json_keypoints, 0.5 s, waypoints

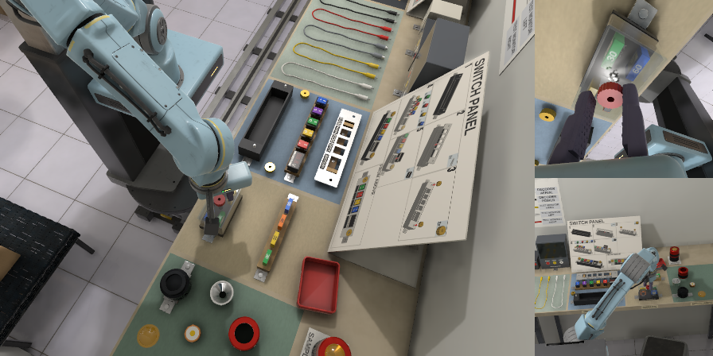R 433 -345 75, 0 -1 -100, -75 -66 1, 29. Camera 619 -590 715, -14 46 -88, 93 37 4
{"arm": {"points": [432.8, -343.3, 194.9, 451.4, -328.5, 74.8, 414.8, -361.0, 75.1]}}

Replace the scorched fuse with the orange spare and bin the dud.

{"arm": {"points": [429.9, -343.5, 194.4, 452.6, -330.5, 74.3, 407.5, -359.3, 74.6]}}
